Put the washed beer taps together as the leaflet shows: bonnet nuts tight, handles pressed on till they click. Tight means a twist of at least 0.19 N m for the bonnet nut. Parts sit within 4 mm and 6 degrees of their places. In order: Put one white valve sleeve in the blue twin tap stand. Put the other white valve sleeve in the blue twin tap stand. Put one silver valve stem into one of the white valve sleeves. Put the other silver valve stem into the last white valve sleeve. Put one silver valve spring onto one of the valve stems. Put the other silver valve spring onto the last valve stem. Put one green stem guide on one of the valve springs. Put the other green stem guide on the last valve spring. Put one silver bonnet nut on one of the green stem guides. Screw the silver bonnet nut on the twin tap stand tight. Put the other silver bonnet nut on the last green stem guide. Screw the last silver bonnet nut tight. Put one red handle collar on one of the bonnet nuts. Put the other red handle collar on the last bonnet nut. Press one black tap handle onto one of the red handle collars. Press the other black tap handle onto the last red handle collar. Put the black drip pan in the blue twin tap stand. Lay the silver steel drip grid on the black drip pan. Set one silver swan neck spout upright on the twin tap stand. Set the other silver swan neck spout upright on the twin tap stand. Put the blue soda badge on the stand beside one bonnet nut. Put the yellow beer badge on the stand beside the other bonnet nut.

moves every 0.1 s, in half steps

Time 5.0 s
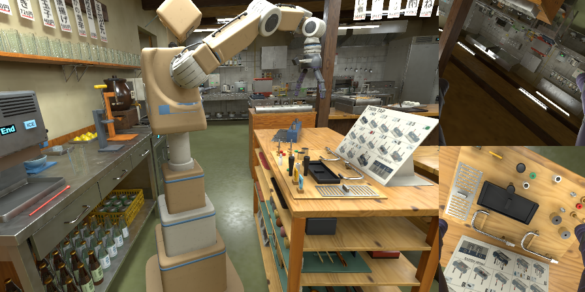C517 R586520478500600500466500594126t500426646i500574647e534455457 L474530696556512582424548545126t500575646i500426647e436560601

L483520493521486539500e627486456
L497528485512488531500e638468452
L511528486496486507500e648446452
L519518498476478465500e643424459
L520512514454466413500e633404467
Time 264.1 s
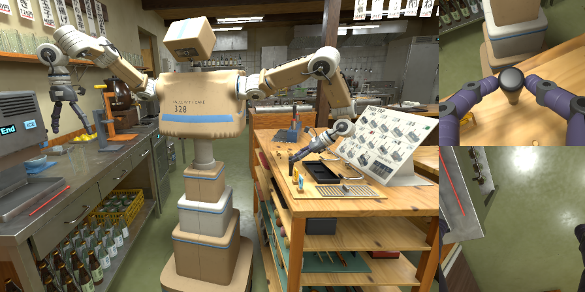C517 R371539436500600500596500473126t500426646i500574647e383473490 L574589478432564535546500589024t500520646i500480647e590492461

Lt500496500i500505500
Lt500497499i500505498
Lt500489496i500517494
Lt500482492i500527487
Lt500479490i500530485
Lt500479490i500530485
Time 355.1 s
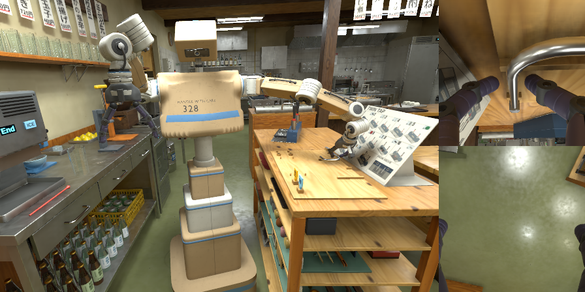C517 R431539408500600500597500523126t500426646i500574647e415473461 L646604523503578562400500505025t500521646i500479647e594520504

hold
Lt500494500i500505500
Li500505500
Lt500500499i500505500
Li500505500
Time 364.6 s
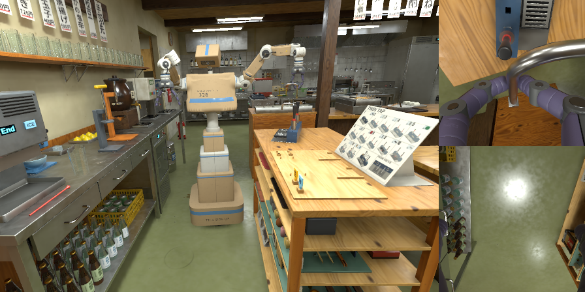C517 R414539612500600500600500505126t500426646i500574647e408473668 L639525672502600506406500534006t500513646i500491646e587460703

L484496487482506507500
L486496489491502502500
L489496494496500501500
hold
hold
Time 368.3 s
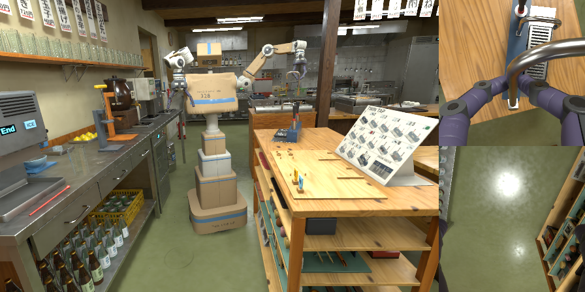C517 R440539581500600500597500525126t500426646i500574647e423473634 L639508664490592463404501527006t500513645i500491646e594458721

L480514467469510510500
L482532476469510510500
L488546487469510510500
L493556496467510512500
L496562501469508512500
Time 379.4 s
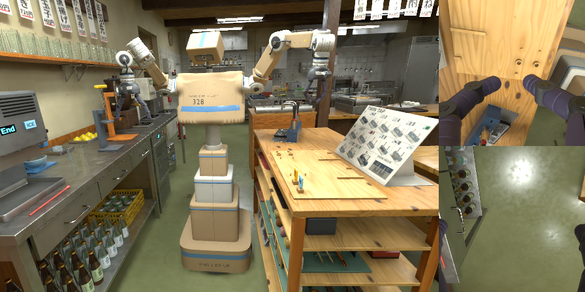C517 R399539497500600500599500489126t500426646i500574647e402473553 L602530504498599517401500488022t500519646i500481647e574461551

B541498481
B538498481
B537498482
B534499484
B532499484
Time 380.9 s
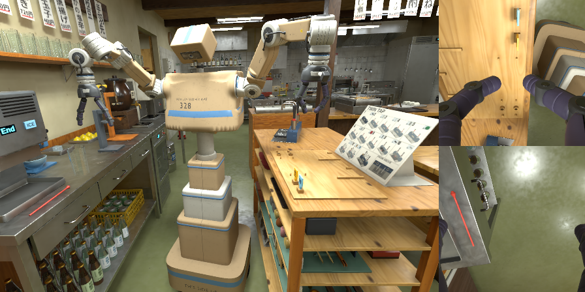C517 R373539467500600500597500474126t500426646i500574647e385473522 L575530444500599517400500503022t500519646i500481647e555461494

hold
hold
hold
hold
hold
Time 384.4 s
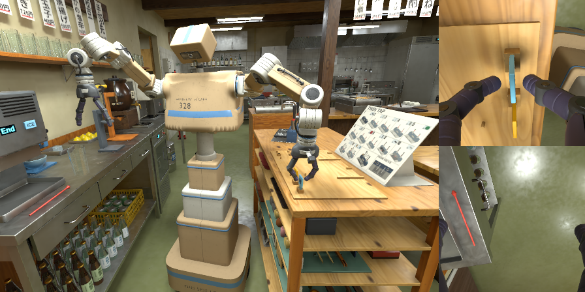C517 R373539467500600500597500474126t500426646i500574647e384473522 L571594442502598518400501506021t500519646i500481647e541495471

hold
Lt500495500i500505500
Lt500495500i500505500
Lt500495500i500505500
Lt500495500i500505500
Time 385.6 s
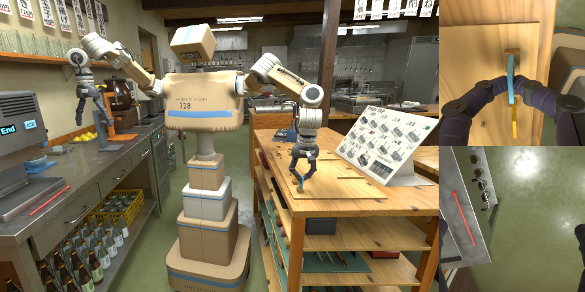C517 R373539467500600500597500474126t500426646i500574647e384473522 L571594442502598518400501506000t500507645i500492646e541495471

hold
hold
L499474504
L501450506
L509432518
L519424536500502500500
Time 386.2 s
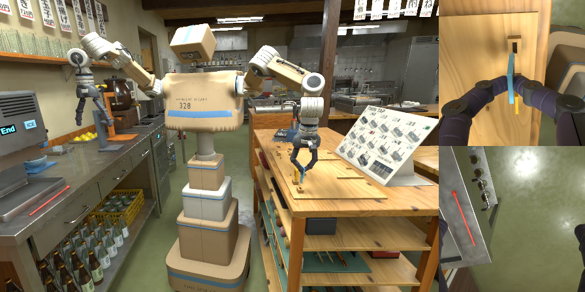C517 R373539467500600500597500474126t500426646i500574647e384473522 L573583444502599517400501506000t500507645i500492646e540489473

L532428555500508500500
L542440567502512498500
L546448574502514498500e491468516
L548452577500514498500
L548456577502514498500
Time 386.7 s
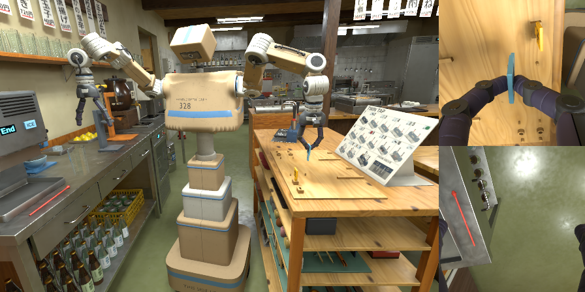C517 R373539467500600500597500474126t500426646i500574647e384473522 L585568463505599516402502517000t500507645i500492646e536478478

L549458579503516496500
L549460579503516496500
L548460575502514498500
L540466565500510498500
L531474551e515486509
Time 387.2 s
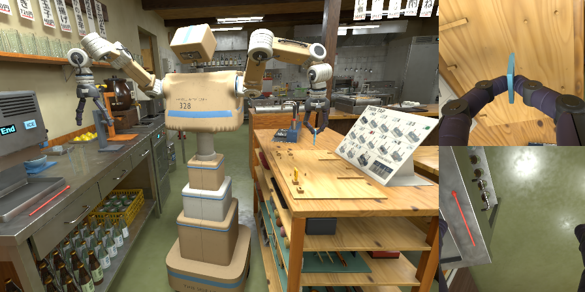C517 R373539467500600500597500474126t500426646i500574647e384473521 L597559481508599515404504529000t500507645i500492646e538474481

L523480537502502498500
L515484527
hold
hold
L499496504
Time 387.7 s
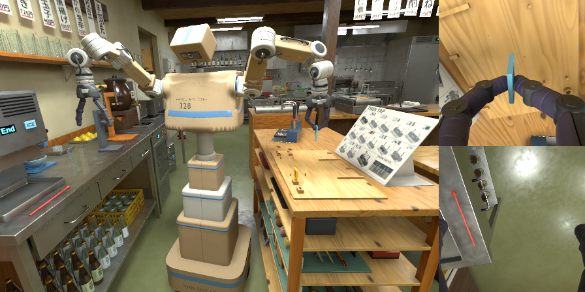C517 R373539467500600500597500474126t500426646i500574647e385473521 L600556486509598516405504530000t500507645i500492646e540472482

L499496504
hold
B495499500
B487497499
B478494499
B470492498
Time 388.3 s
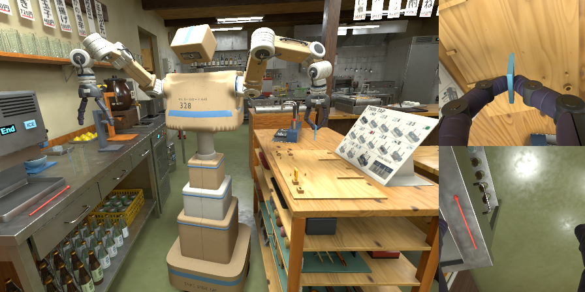C517 R373539472500600501596500474126t500426646i500574647e384473528 L600557491509598516405504530000t500507645i500492646e540472487

B462490498
B455488498
B448486497
B442485496
B439484497
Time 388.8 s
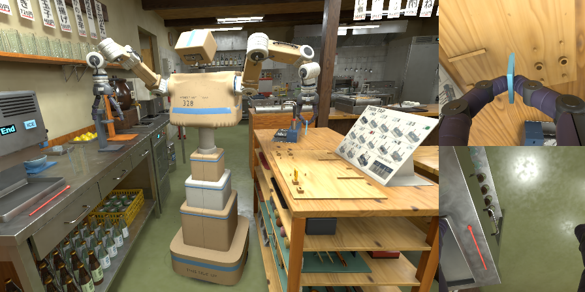C517 R372539501500600500596500473126t500426646i500574647e384473556 L599556517509598516405504531000t500507645i500492646e540472514

B437483497
B433483496
B433483496
B436483497
B438483497
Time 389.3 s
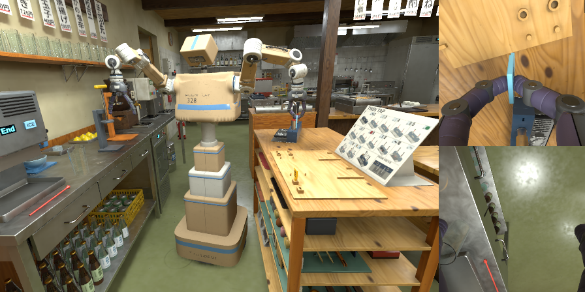C517 R372539539500600500596500471126t500426646i500574647e385473593 L600556552509598516405504532000t500507645i500492646e540472549

B441484497
B446486497
B453488497
B459490497
B468492498
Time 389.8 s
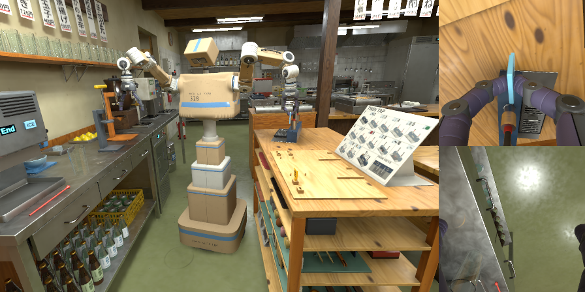C517 R372539570500600500595500470126t500426646i500574647e386474623 L600556580509598515406504533000t500507645i500492646e540472578

B477493499
B485496499
B494499500
hold
hold
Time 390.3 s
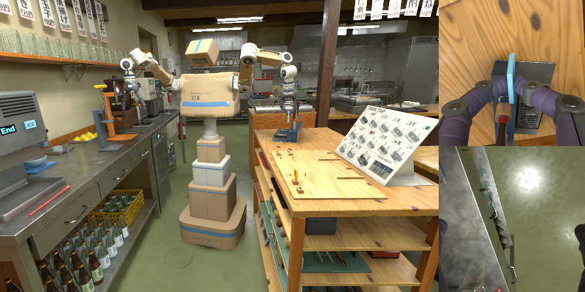C517 R372539577500600500595500470126t500426646i500574647e386474630 L600556586509598516406504533000t500507645i500492646e540472585

hold
hold
hold
hold
hold
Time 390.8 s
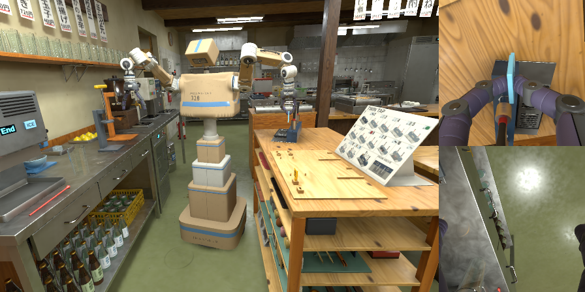C517 R372539577500600500595500470126t500426646i500574647e386473631 L600556587509598516406504533000t500507645i500492646e540472585

L510500520
L522502543500502500500
L534508564500506500500
L544514576500508498500
L547520581500510498500
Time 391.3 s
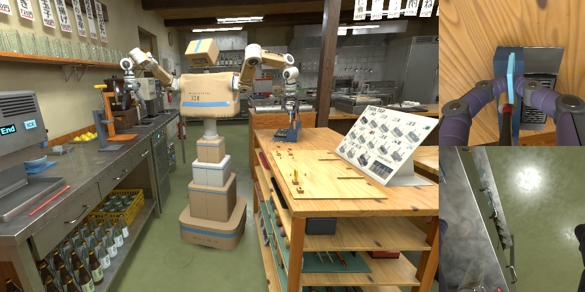C517 R372539577500600500595500470126t500426646i500574647e386473631 L607559599510598515407504537000t500507645i500492646e547474584

L542524576500510498500
L533528560e549514502
L522532541500502500500
L509528524
L502520511
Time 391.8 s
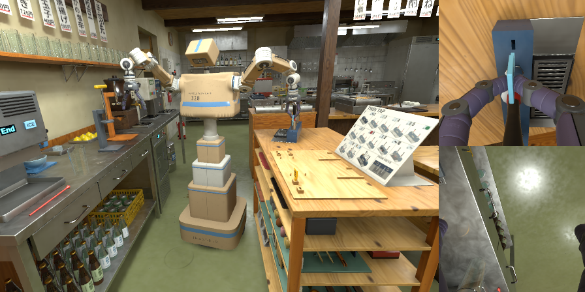C517 R372539577500600500595500470126t500426646i500574647e386473631 L615567613511598515409504541000t500507645i500492646e560478584

L499510504
hold
hold
L498510500500500498500
L496524499
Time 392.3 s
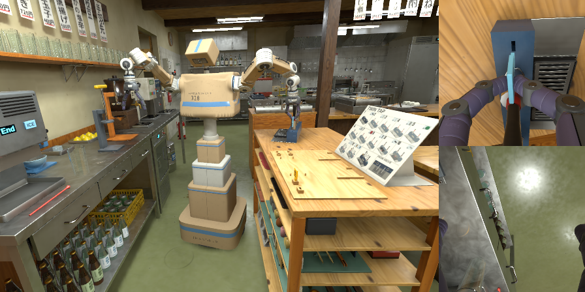C517 R372539577500600500595500470126t500426646i500574647e386473631 L615570613512598515409504541000t500507645i500492646e561480583

L496524499
L498516500498500498500
L498508502
hold
hold
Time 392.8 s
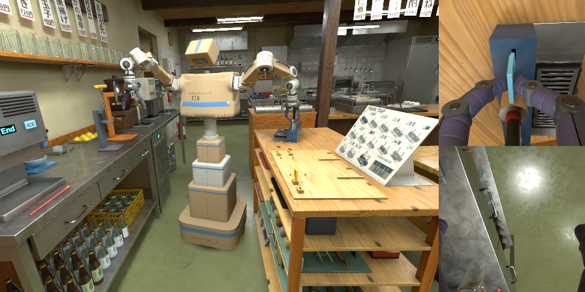C517 R372539577500600500595500470126t500426646i500574647e386473631 L615575612513598515409506541000t500507645i500492646e561483582

hold
L500498502
L500502502
L499506504
L499508504
L499508504
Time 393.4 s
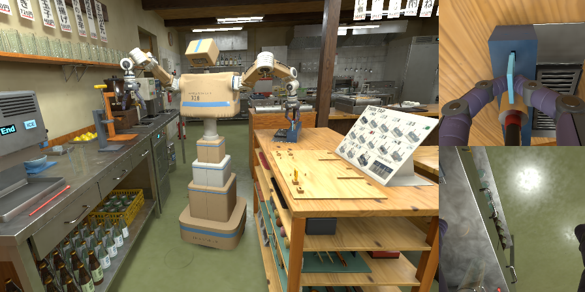C517 R372539577500600500595500470126t500426646i500574647e386473631 L615577612513598515409505541000t500507645i500492646e562485581

L500508502500500500500
L498504502
hold
hold
L499504504
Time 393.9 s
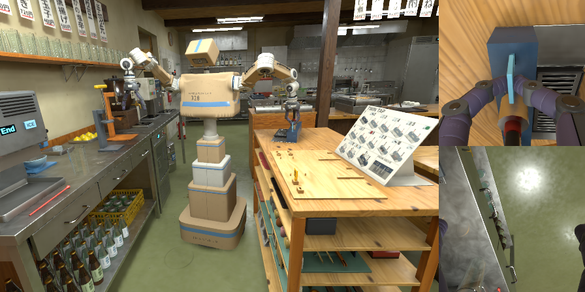C517 R372539577500600500595500470126t500426646i500574647e386473631 L615578612512598515409505541000t500507645i500492646e562486581

L499512504
L500514502
L500512502
L499510504
L498508502
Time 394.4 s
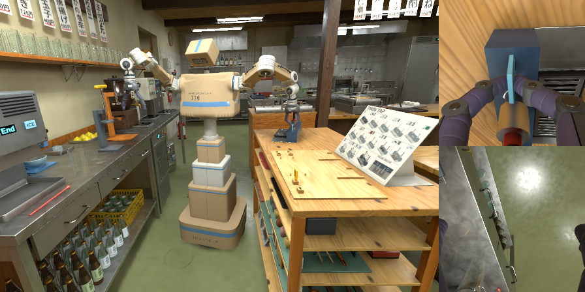C517 R372539577500600500595500470126t500426646i500574647e386473631 L615582612512598515409505541000t500507645i500492646e563488580

L498504502
hold
hold
hold
Lt500490495i500516492
Lt500501500i500501500
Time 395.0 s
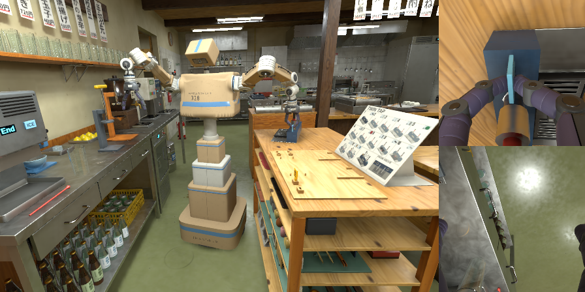C517 R372539577500600500595500470126t500426646i500574647e386473631 L615583612513598515409505541000t500508646i500492646e564489580

Lt500502500i500498500
Lt500504500i500496500
Lt500507500i500492500
Lt500508500
Lt500505500i500496500
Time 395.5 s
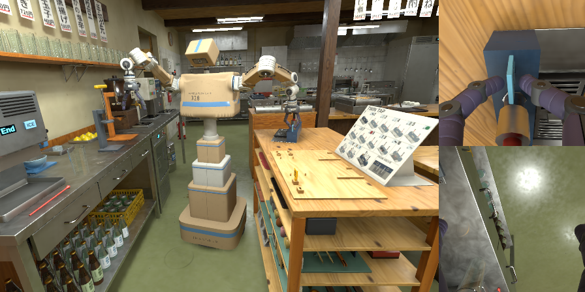C517 R372539577500600500595500470126t500426646i500574647e386473631 L615583612512598515409505541016t500517646i500484647e564489580

hold
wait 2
L499472504
L496448499500496500500t500502500i500497500
L482442478500482500500
L466446455500464500500i500498500
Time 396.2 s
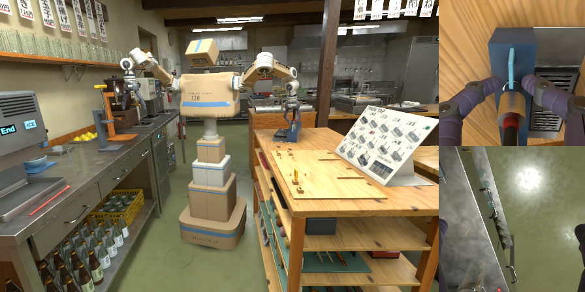C517 R372539577500600500595500470126t500426646i500574647e386473631 L614575610512598515407505536020t500519646i500482647e559484581

L460462445500444502500e458464508
L462482446500430502500e479470512
L469494453500428502500
L472496458498426502500
L473496462498424502500
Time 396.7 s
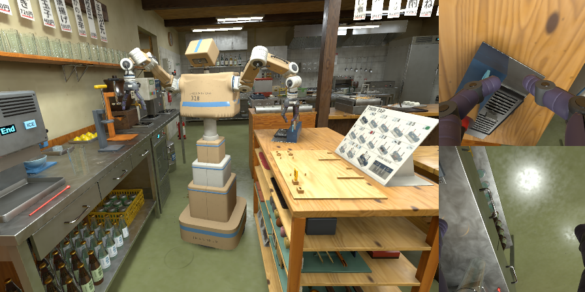C517 R372539577500600500595500470126t500426646i500574647e386473631 L604570595500598519403504475021t500519646i500481647e554476584

L473498464498426502500
L474500466498426502500
L474500466498424502500e522476521
L476498469498426500500e520476522
L475498471498426500500
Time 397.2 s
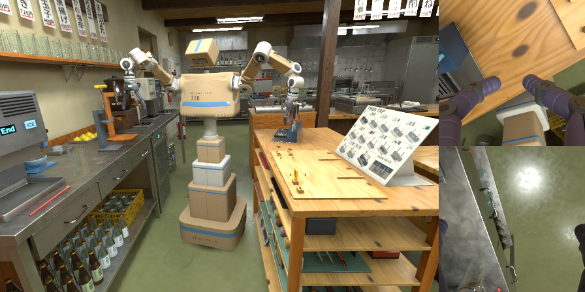C517 R372539577500600500595500470126t500426646i500574647e386473631 L597571585487598513443503418021t500519646i500481647e559470589

L475498471498426500500
L477498471498428500500
L477500471498428500500
L478500469496426499500
L474498468496426499500
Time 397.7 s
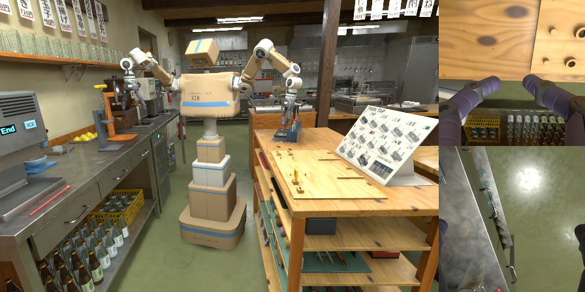C517 R372539577500600500595500470126t500426646i500574647e386473631 L591571575483599500510502401021t500519646i500481647e561466593

L473498470498426500500e497484516
L474498468498424500500
L472498466498426500500
L471498464498428500500
L469500461498426500500
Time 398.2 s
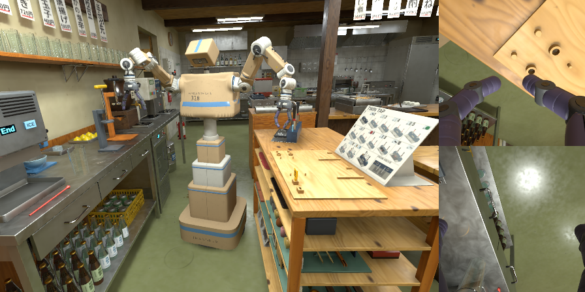C517 R372539577500600500595500470126t500426646i500574647e386473631 L584572565488598488572500431021t500519646i500481647e558462596

L465500458498426500500
L464500456498430500500
L465498452500438498500
L465498452500448500500e453514478
L470498466498466500500e459516480
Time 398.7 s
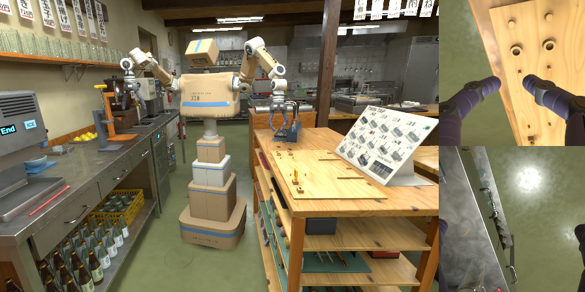C517 R372539577500600500595500470126t500426646i500574647e386473631 L575573551498599483599500486021t500519646i500481647e547463593

L480498478498484500500e473514484
L490498490
hold
hold
hold
hold
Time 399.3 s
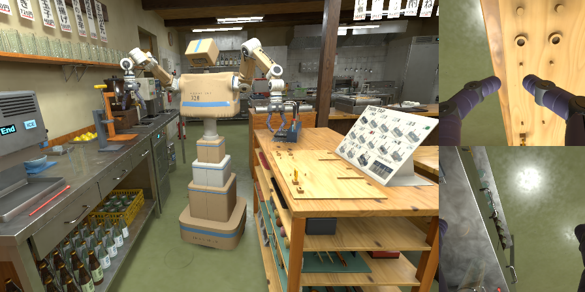C517 R372539577500600500595500470126t500426646i500574647e386473631 L572573548499598482600499493021t500519646i500481647e543465591

hold
L501496504
hold
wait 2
B501500500
B504501500
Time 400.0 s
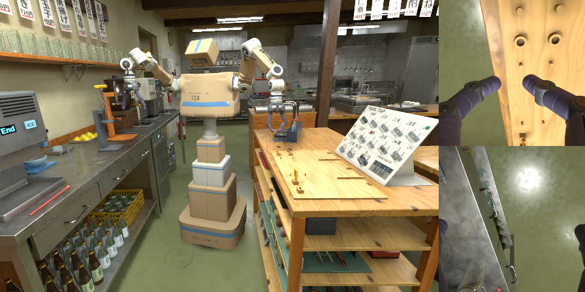C517 R372539577500600500595500470126t500426646i500574647e386473630 L572573548499598482600499493021t500519646i500481647e544464591

B509503500
B514504500
B518505501
L500498500 B522506501
B527507501
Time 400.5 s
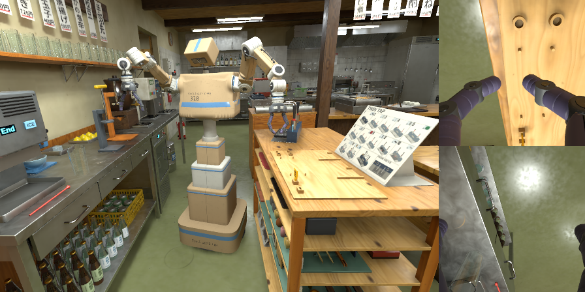C517 R372539566500600500595500470126t500426646i500574647e386473622 L572573538499598482600499493021t500519646i500481647e543465582

B531508501
B534509501
B536510501
B538511501
B541511501
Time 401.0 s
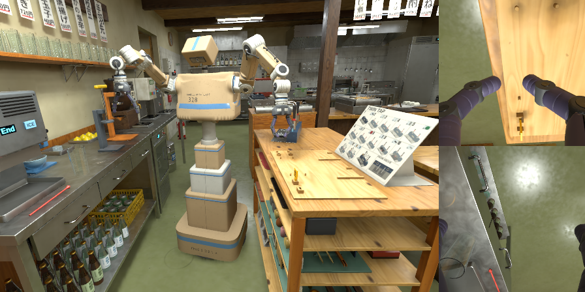C517 R372539546500600500596500471126t500426646i500574647e385473602 L572573518499598482600499493021t500519646i500481647e543465563

B543511501
B544512501
B544512501
B543512501
B544512501
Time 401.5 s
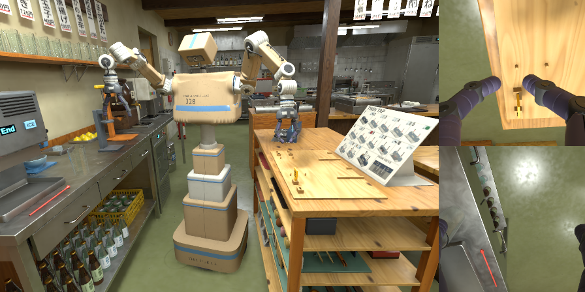C517 R371539520500600500596500471126t500426646i500574647e384473577 L572573494499598482600499493021t500519646i500481647e543465539

B542511501
B539510501
B537510501
B535510501
B532509500
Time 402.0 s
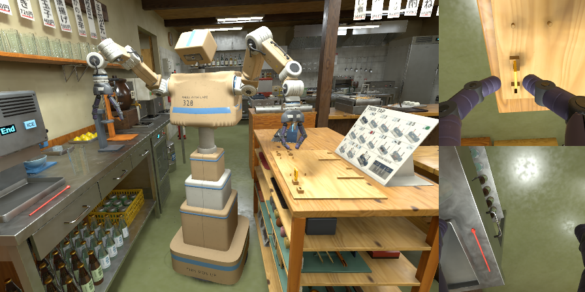C517 R371539498500600500596500471126t500426646i500574647e384473554 L571573472499598482600499494021t500519646i500481647e542464517

B527507500
B524506501
B520505501
B515504500
B510503500
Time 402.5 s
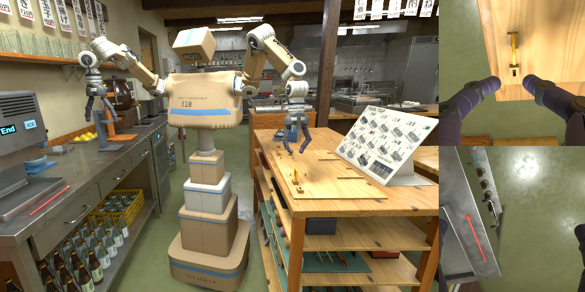C517 R370539487500600500596500471126t500426646i500574647e383473542 L571573461499598482600499494021t500519646i500481647e542464504

B506502500
hold
hold
hold
L500516502e495520483
